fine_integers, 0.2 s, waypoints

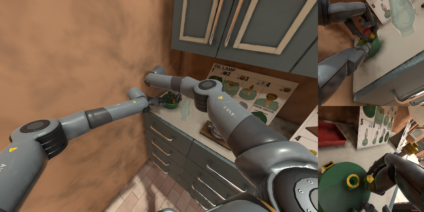R 670 -285 71, 0 -3 -100, -54 -84 3, 20, tips 17 28 124, 25 65 125, 6 63 124, -13 42 57. L 651 -144 26, 7 -9 -99, -58 81 -11, 29, tips 58 -103 74, 34 -144 95, 6 -153 101, -22 -144 97. Base. Head -16 41. Camera 129 -22 533, 73 -21 -66, -27 -96 0
67029,-28548,7066,29825,-8749,95,1968,1663,2754,12383,2510,6470,12516,560,6275,12437,-1349,4216,5678,65128,-14446,2646,-9421,29533,-1625,2919,5780,-10318,7427,3353,-14445,9477,560,-15328,10087,-2187,-14425,9727,0,0,0,-2773,7185

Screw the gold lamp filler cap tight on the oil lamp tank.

67243,-28607,6846,30181,-7440,115,2131,1678,2727,12344,2510,6670,12516,560,6475,12437,-1345,4173,5802,64997,-14075,1407,-9625,29774,-706,1368,5799,-10360,7448,3336,-14410,9548,460,-13320,11816,-2203,-14470,9674,-3,-1,0,-2774,7185
